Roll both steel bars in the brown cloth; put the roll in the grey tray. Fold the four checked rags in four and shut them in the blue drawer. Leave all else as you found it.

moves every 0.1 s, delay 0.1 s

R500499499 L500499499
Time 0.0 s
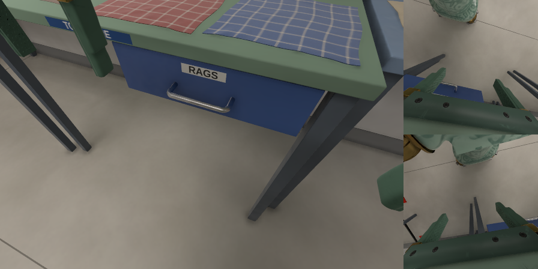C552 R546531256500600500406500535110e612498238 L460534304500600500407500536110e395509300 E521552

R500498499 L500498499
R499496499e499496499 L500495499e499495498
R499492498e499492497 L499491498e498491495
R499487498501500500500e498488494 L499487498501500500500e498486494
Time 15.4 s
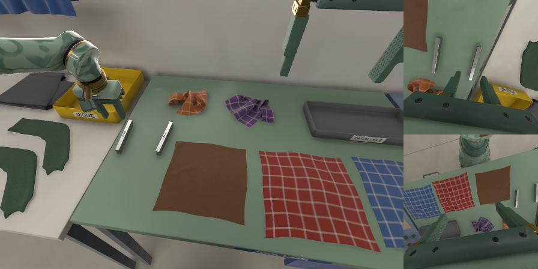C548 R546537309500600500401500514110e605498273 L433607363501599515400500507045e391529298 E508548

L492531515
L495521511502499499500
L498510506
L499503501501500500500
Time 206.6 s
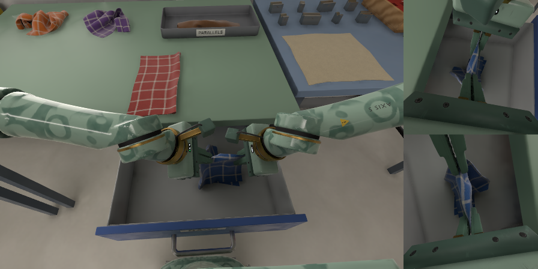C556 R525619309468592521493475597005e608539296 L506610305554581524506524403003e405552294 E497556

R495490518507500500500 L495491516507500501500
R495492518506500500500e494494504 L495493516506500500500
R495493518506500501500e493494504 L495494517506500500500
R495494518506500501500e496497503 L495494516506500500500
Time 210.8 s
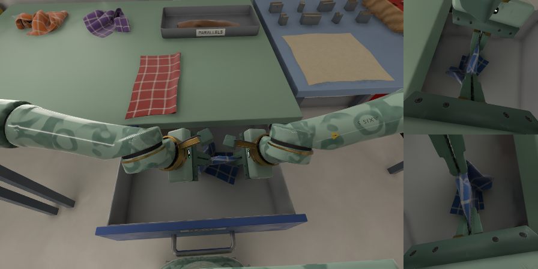C556 R525625310467591526494471595005e608544297 L506617306554579528506529405003e406557293 E497556

R504505487496500500500e503501498 L504505488496500500500
R505506487495500500500 L504505489496500500500
R505505488495500500500 L504505489495500499500
R504505488495500499500 L504505489495500499500
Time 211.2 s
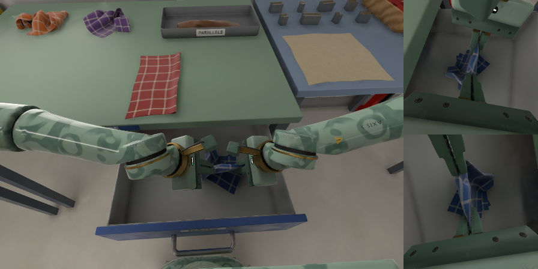C556 R527627304467592520494477597005e609545296 L508619301554581523506524403003e408559293 E497556

R504506487495500499500 L504505489495500500500
R504506487495500500500 L504505489495500500500
R504505490496500500500 L503504491496500500500
R502503493497500500500 L502503494497500500500
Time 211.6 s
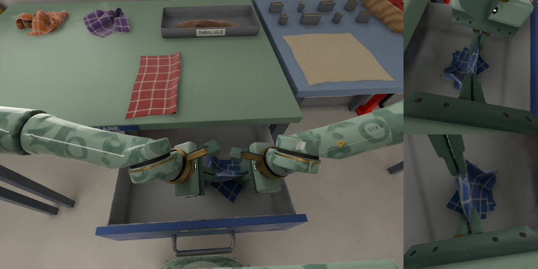C556 R529630299468594513494484598005e610546295 L510621296555582517506516402003e409561293 E497556

R501501497
hold
hold
hold
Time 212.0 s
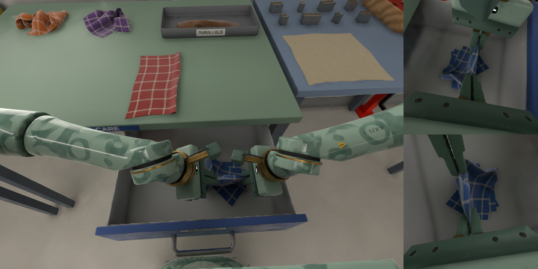C556 R529631298468594511493486599005e611546294 L510622295555582515506514401003e409562293 E497556

hold
R499493501 L499493501
R499486502 L499486503
R498479504500500499500 L498479504
R498475506 L498475505
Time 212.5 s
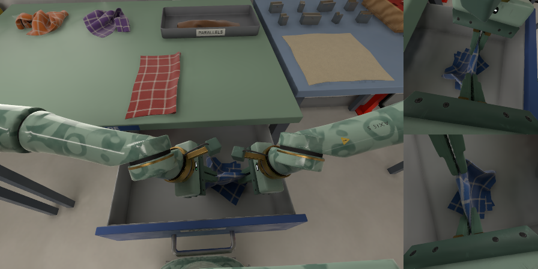C556 R529627298468594511494486599005e611544294 L510618296555582515506514401003e409560294 E497556

R497472506e499478502 L497472506500499500500e496479504
R497472507 L497472507e495478503
R496474510499500500500 L497473509499500499500e494479501
R496476513498500499500 L496475512
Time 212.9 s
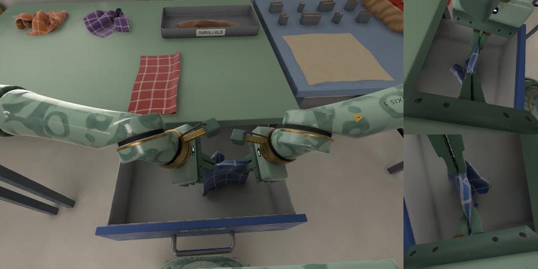C556 R528615302468594511493486599005e611536295 L509607299555582515507514401003e407552295 E497556

R495477515497500499500 L495477515498500500500
R495478516497500500500 L495478517497500500500
R495478516497500500500 L495478517497500500500
R495478516497500500500 L495478517497500500500
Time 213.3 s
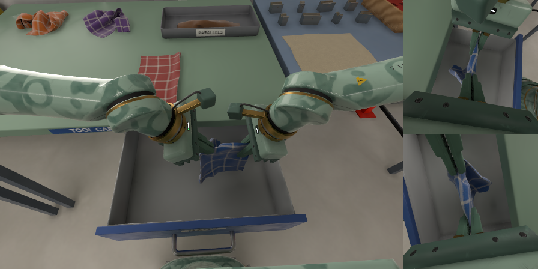C556 R526606308469595507493490599005e609529295 L507597306555582512507510401003e405544295 E497556

R495481517497500500500 L496481518497500500500
R496486519497500500500 L496485519497500499500
R498492519 L498491519497500499500
R499496518498500500500 L499496520497500500500
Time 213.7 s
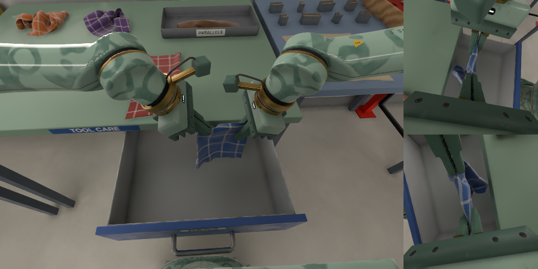C556 R524599316469595503493494600005e607525296 L505590314556583509507506400003e403540295 E497556

R500499518497500500500 L500498520498500500500
R500500519497501500500 L500499519498500500500
R500500519498500500500 L500500519498500500500
R501499519498500499500 L500500519498500500500
